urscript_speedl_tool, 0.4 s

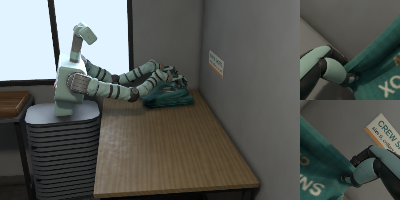R 228 719 1982, 56 82 12, 80 -57 17, 4, tips 13 28 105, 20 44 106, 2 45 107. L 186 718 2187, 56 82 12, -80 57 -16, 2, tips 12 -29 105, 17 -44 106, 3 -45 107. Base. Camera 856, 0 38 92, 100 0 0

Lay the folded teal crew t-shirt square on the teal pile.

speedl(in_tool([-0.001, 0.006, 0.030, 0.02, -0.01, 0.00]), a=5) # right
rq_move(255) # right
set_thumb([0.000, 0.000, 0.000]) # right
set_index([0.000, 0.000, 0.000]) # right
set_middle([0.000, 0.000, 0.000]) # right
speedl(in_tool([0.000, -0.006, 0.032, -0.03, 0.00, 0.00]), a=5) # left
rq_move(255) # left
set_thumb([0.000, 0.000, 0.000]) # left
set_index([0.000, 0.000, 0.000]) # left
set_middle([0.000, 0.000, 0.000]) # left
set_base([0.000, 0.000, 0.000])
